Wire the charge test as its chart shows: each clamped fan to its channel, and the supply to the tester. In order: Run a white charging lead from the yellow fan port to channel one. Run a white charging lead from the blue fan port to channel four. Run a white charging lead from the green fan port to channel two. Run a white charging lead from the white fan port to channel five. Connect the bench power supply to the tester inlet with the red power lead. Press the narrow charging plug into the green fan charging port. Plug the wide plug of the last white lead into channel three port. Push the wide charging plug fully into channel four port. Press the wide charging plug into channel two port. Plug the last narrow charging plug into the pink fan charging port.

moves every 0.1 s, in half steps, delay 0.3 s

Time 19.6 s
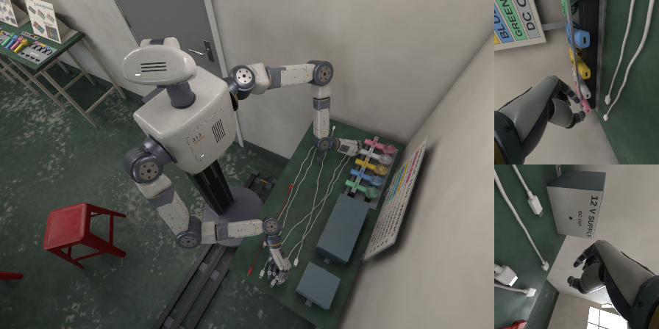C559 R500782280455557431582495443012t515528625i515565625m506543574r490540567l479539560e420739318 L610782435561553559428505569009t515470624i515436625m506456575r490460566l478461559e555685465

Le487514521
Le480520529
Le478522531
Le478520529
R500502500 Le480520525
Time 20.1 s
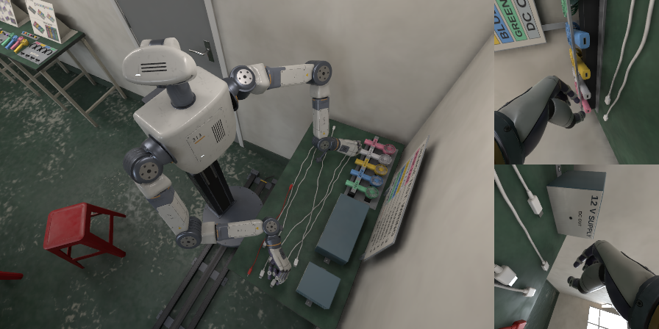C559 R500782280455557431582495443012t515528625i515565625m506543574r490540567l479539560e420739318 L610782435560553560428505569009t515470624i515436625m506456575r490460566l478461559e554686466

Le478520524
Le476522524
Le476522522
Le477522520
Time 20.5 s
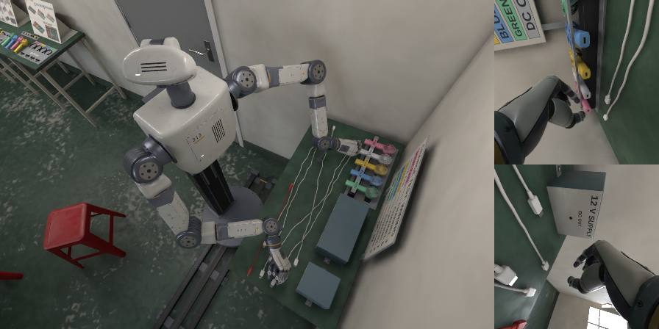C559 R500782280455557431582495443012t515528625i515565625m506543574r490540567l479539560e420739318 L610782435560553560428505569009t515470624i515436625m506456575r490460566l478461559e549692473

Le477524520
Le475524519
Le473526519
Le472526516
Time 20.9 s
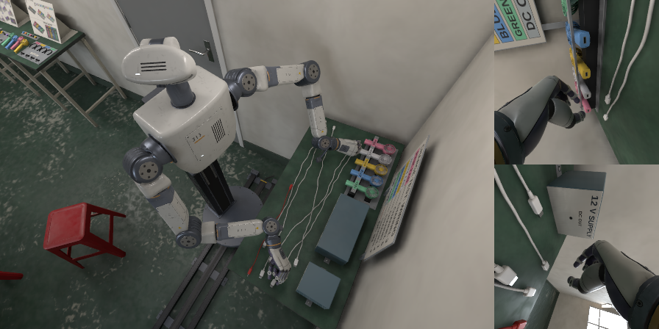C559 R500782280455557431582495443012t515528625i515565625m506543574r490540567l479539560e420739319 L610782435560553560428505569009t515470624i515436625m506456575r490460566l478461559e544696477

Le470528516
Le468530515
Le464532514
Le463534511
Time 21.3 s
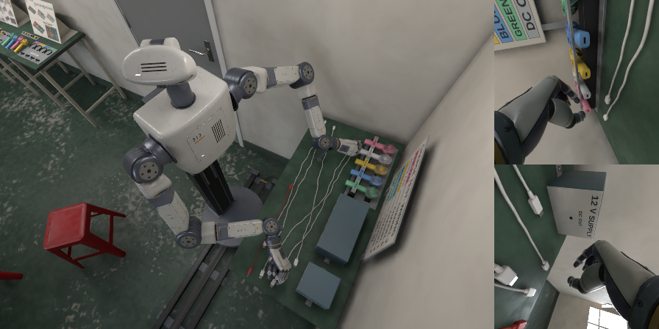C559 R500782280455557431582495443012t515528625i515565625m506543574r490540567l479539560e420739318 L610782435560553560428505569009t515470624i515436625m506456575r490460566l478461559e538702481

L500500500e459536510
Le456540507
Le453542504
Le449546501
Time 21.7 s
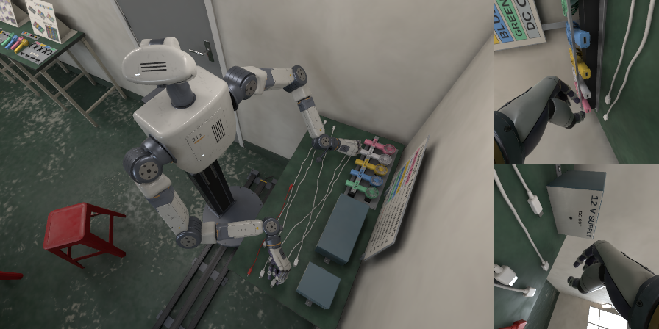C559 R500782280455557431582495443012t515528625i515565625m506543574r490540567l479539560e420739319 L610782435560553560428505569009t515470624i515436625m506456575r490460566l478461559e531709483

Le447548496
Le448546492
Le464530493
L500500500
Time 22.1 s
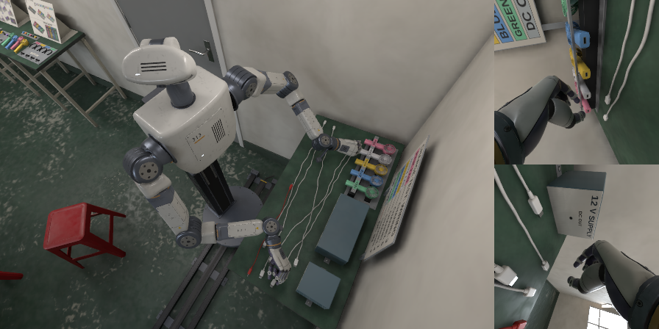C559 R500782280455557431582495443012t515528625i515565625m506543574r490540567l479539560e420739319 L610782435560553560427505569009t515470624i515436625m506456575r490460566l478461559e524715483

hold
hold
R499510502 L497508495500504500500
R499520502 L491514489500510500500
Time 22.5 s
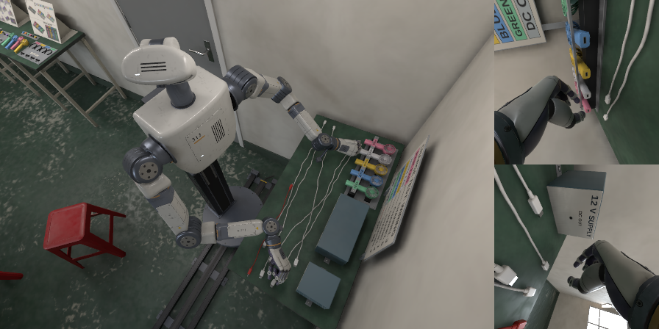C559 R500782280455557431582495443012t515528625i515565625m506543574r490540567l479539560e420739319 L610782435560553560428505569009t515470624i515436625m506456575r490460566l478461559e517721482

R497534503501500498500 L485526481500516500500
R499542504 L484534476500520500500
R499550504 L484546476500520500500
R499550502 L486552479500518500500
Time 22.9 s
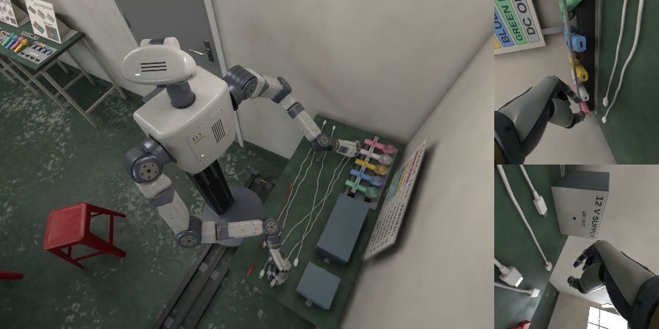C559 R499786280456557431582495443012t515528625i515565625m506543574r490540567l479539560e420739320 L608785433564553556432505573009t515470624i515436625m506456575r490460566l478461559e516722482

R500544500 L490550486
R500534500 L496542492
R500524500 L499532497500502500500
R500516500 L500522500
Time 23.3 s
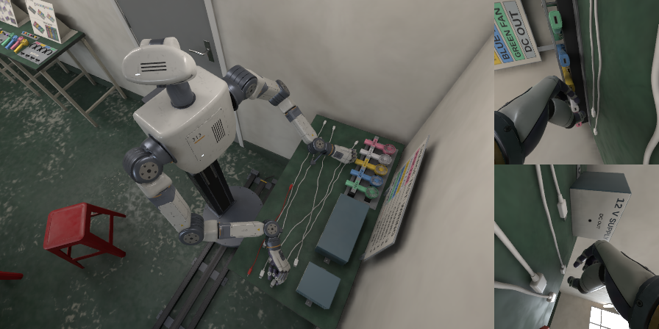C559 R499795281456557431582495443012t515528625i515565625m506543574r490540567l479539560e422740322 L606793429570553549440505580009t515470624i515436625m506456575r490460566l478461559e514724480

hold
hold
hold
L507500511499496502500t501500500
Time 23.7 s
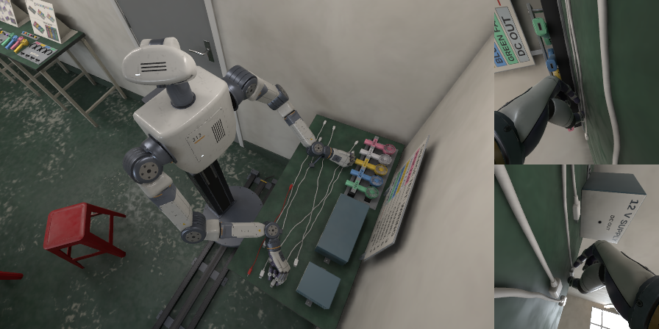C559 R499799281456557431582494443012t514528624i515565625m506543574r490540567l479539560e424740323 L606799428570553548441505581009t514471624i515436625m506456575r490460566l478461559e513728477

Rt501500500 L514500521497492501500
L519502527498488499500
L516502522500488500500t501501500
L514502517500486500500
Rt501500500 L512502516500486500500
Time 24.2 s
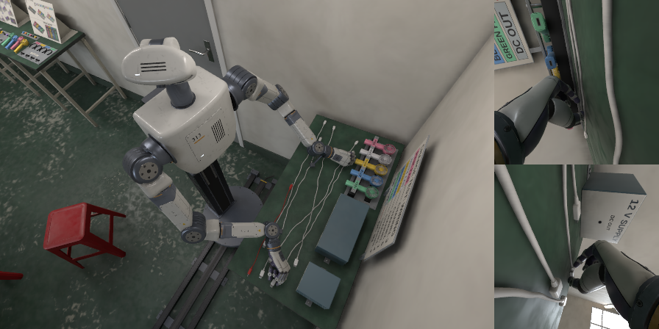C559 R499799281456558431582494443012t514528624i515565625m506543574r490540567l479539560e424740323 L607799430569553549439505579009t515470624i515436625m506456575r490460566l478461559e513728477

L507502511500488500500
L506502508500490500500t502503501
Lt502504501
L503502503
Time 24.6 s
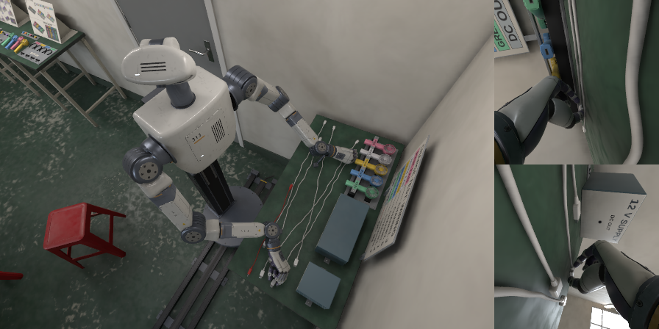C559 R499799281456558431582495443011t515528624i515565625m506543574r490540567l479539560e424740323 L609799434564553555432506573008t515469624i515436625m506456575r490460566l478461559e513729475

hold
Lt501504501
Lt501504501
Rt502500500
Lt502504501
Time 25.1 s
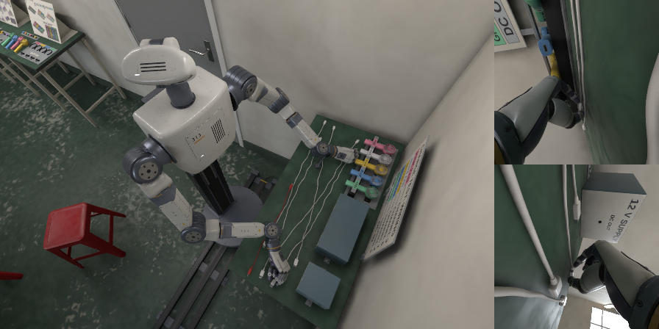C559 R499799281456558431582495443011t515528624i515565625m506543574r490540567l479539560e424740323 L610799434562553558429506570008t515470624i515436625m506456575r490460566l478461559e514729473

Rt501505500i500495500 Lt500497500i500504500
R500502500t500505500 Lt500496500
Rt500505500i500494500 Lt500496500i500504500
Rt501505500i501494500 Lt501496500i501505500
Rt501505500i500499500 L500502500t501496500
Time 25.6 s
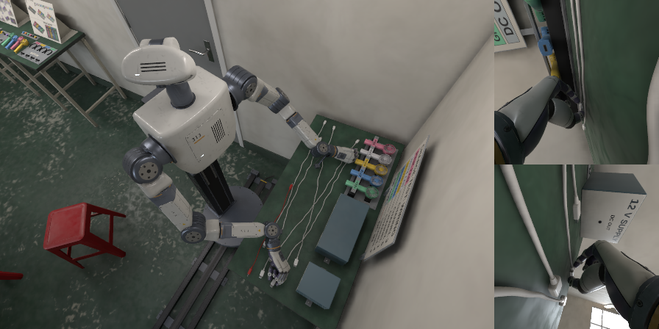C559 R499799281456558431582495443011t515528624i515565626m506543574r490540567l479539560e424740323 L610799434562553558429506570008t515470624i515436625m506456575r490460566l478461559e514729473

Rt501506498i501494498r500500499l500500499 Lt501499500i500501500
Rt502516495i503484494m500500497r500500497l500500498 Lt502490497i501509497m500500498r500500499l501500499
Rt503523491i504476490l500500497 Lt503481493i503518492m500500497r500500497l501500497
Rt502515495i502484494m500500497r500500497 Lt503485495i503515494m500500497
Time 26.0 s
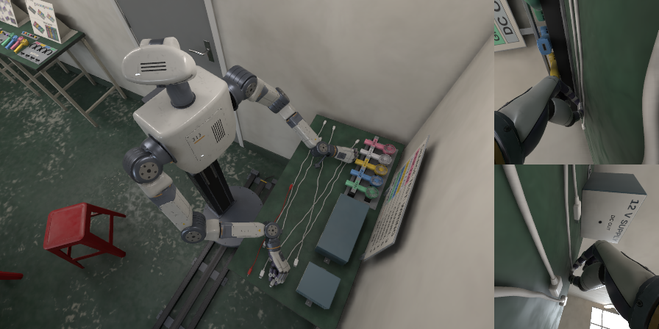C559 R499799281456557431582495443005t514532625i515560626m506543574r490540567l479539560e424740323 L610799435562553558429506570002t514466625i516441626m506456574r490460566l478461559e513729473

Rt502512496i500487495m500500497r500500497l501501497 Lt502489496i502511496m500500497r500500497
Rt504515495i499484493m500500497r500500497 Lm500500497r500500497l501499498
Rt504512496i501489496m500500497r500500497l501501498 Lt502487495i501513495m500500497l501499498
Rm500500497r500500497l500500498 Lt503484494i503515494m500500497r500500497l500500498
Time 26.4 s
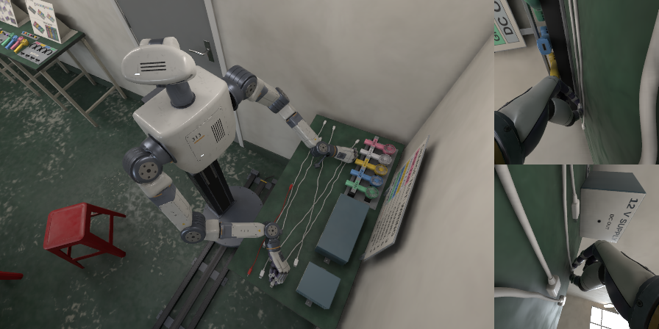C559 R499799281456557431582494443002t513534624i518559626m506543571r490540563l479539557e424740323 L610799435562553558429506570001t514465624i517442625m507456572r490460563l479461557e513729473

Rm500500497l500500498 Lt503486495i503513495m500500497r500500497l500500498
Rm500500497r500501497l500500498 Lt502489497i501510497m500500497l500500498
Lt502487496i501513495m500500497r500499498l500499498
Rm500500497l500501498 Lt503484495i502515494m500500497r500499498l500499498
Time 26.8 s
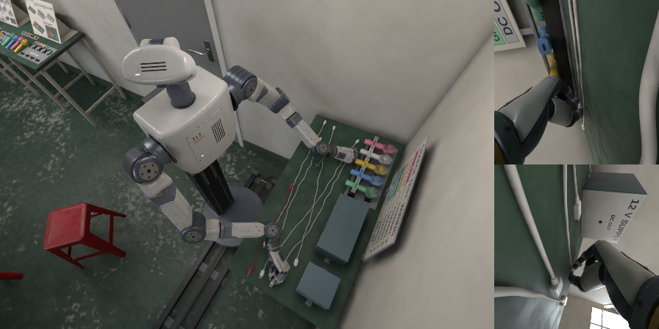C559 R499799281456557431582494443003t514533624i516558625m506544567r490540559l479540554e424740323 L610799435562553558429506570001t514465624i517442625m507456567r490460560l479460554e513729473

L502500501t503489497i502510497
R497488501m500501498r499501499 L497490501t503487496i502513496m500499498r500499499l500499499
R494474505 L495476503t503484494i502515494
R489454507 L492452506t502486495i502514494r499499499
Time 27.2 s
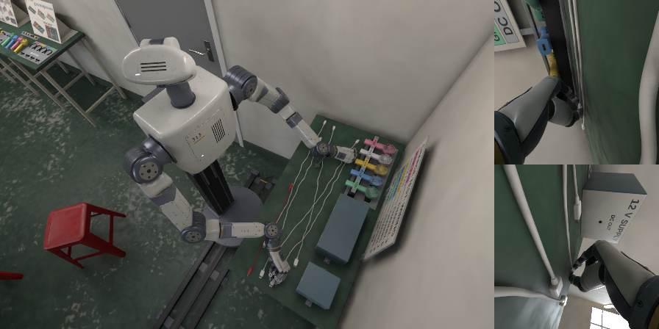C559 R499799281456557431582495443003t514533624i516558625m506544564r490541557l479541552e424740323 L610799435562553558429506570001t514465624i516442625m507456564r490459557l478459552e513729473

R484440510r500502499e469500480 L484436510t502489497i502510496r499499499e503464549
R471426520500498500500 L472424516500502500500r499499499
R454420532499494502500t501515495i502486495 L460422521500506500500t502488496i502511496r500498499
R434432549499488502500t502518494i503484494 L449434530499510502500t502485495i502514495
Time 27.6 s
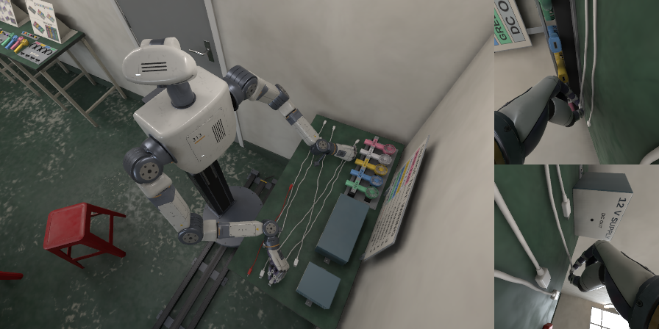C559 R497791282456558431582494443004t515533624i516559625m507545563r490542556l478541551e419740321 L608791436562553558429506570001t514465624i516442625m507455563r490458556l478458551e513725480

R423450560500484500500t502520493i503481493 L439452535499514502500t503482493i503516493r500499500
R437470573500476500500t503523492i504479491e418496493 L439470535496522505500t503480492i503519492
R467482578497468501500t503525490i505476489e443494495 L444482531493530510500t503478491i503521490
R507494578497462501500t503526489i505475488e475498499 L458490520491534516500t504476490i503524489
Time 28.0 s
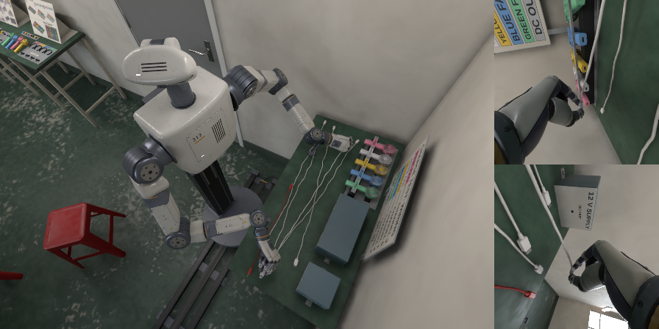C559 R488779289460558429585495448003t515533624i516558625m507545563r490543556l478541551e408741319 L600779440564554554433505574001t514465624i516442625m507455563r490457556l478458551e512716491

R536500572499462502500e499502502 L469496511490534520500
R557504566500462500500t502522491i504478490l500501500e518504502 L480498504489534522500t505478491i504521491
R568506563500460500500t501514495i502486494e529502501 L485500502491534522500t504485495i503514495
R573508561500460500500t501512496i501488495e535502501 L490502499492534520500t504490497i502510497
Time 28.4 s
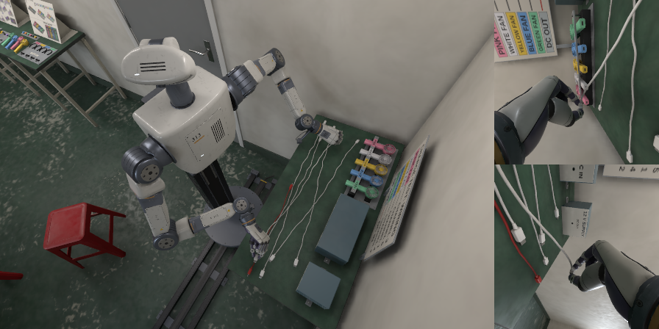C559 R484775304478557421595494469003t515534624i516558625m507545563r490543556l478541551e396740318 L590776445569562537449505586001t513464624i516443625m507455563r490457556l478458551e510699504

R576508559502460501500t503516495i501485494e542500501 L492502498493536521500t503490497
R576508559502462501500t503519494i503482494e542498499 L493502496495538517500t502489496i501512495
R575508561500460500500t504521493i504480492e545498497 L495502496498540512500t502486495i502515494
R573508563500460500500t504523491i505477490e545496497 L495506496498538506500t502483494i502517493
